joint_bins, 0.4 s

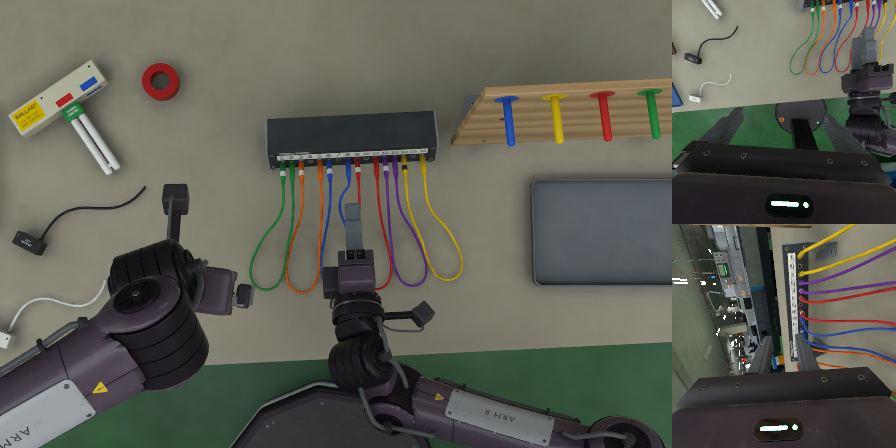R joints 51 23 -98 102 52 -61 133, 561 38 162, 92 17 -35, -34 -6 -94, 30. L joints 148 40 -130 113 -76 39 153, 434 207 346, 0 0 -100, 0 -100 0, 110. Torso joints 781. Camera 433 37 1296, 10 2 -99, 13 -99 -1

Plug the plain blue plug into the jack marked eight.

128 128 128 129 128 127 127 70 128 128 128 128 128 128 128 255 128
